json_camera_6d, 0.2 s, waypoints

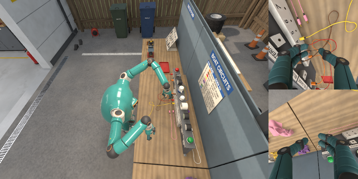R 143 376 1024, 27 68 69, 42 -72 55, 27, tips 0 -22 145, 12 21 146, -12 21 146. L 382 84 1435, 26 51 82, -89 -21 41, 28, tips 0 23 145, 12 -22 146, -12 -22 147. Base. Camera 2197, -7 -62 -78
{"right": {"position": [0.143, 0.376, 1.024], "rotation": [-0.868, -0.142, 0.476, 0.420, -0.721, 0.551], "gripper": 0.027, "thumb": [0.000, -0.022, 0.145], "index": [0.012, 0.021, 0.146], "middle": [-0.012, 0.021, 0.146]}, "left": {"position": [0.382, 0.084, 1.435], "rotation": [-0.380, 0.835, -0.398, -0.887, -0.208, 0.412], "gripper": 0.028, "thumb": [0.000, 0.023, 0.145], "index": [0.012, -0.022, 0.146], "middle": [-0.012, -0.022, 0.147]}, "base": [0.000, 0.000, 0.000]}

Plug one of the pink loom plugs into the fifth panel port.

{"right": {"position": [0.143, 0.376, 1.023], "rotation": [-0.868, -0.141, 0.477, 0.420, -0.722, 0.550], "gripper": 0.027, "thumb": [0.000, -0.023, 0.144], "index": [0.012, 0.022, 0.146], "middle": [-0.012, 0.022, 0.146]}, "left": {"position": [0.378, 0.151, 1.442], "rotation": [-0.173, 0.874, -0.454, -0.956, -0.038, 0.290], "gripper": 0.028, "thumb": [0.000, 0.023, 0.145], "index": [0.012, -0.022, 0.146], "middle": [-0.012, -0.022, 0.147]}, "base": [0.000, 0.000, 0.000]}
